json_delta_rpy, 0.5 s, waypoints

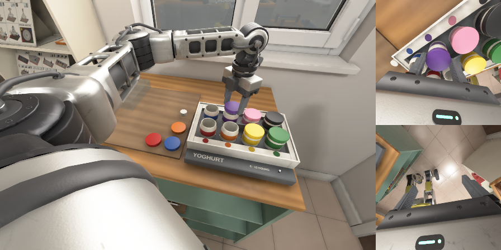R 310 -290 285, 0 0 -100, 0 -100 0, 110. L 497 241 125, 0 0 -100, -24 -97 0, 57. Base. Head 46 45. Camera 97 58 445, 49 50 -71, 72 -70 0

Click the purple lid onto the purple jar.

{"right": {"position": {"x": 0.2, "y": 0.2, "z": -0.5}}, "left": {"position": {"x": 1.4, "y": 1.4, "z": -28.0}, "rotation": {"roll": 0.1, "pitch": -0.1, "yaw": 0.2}, "grip": 0.42}}
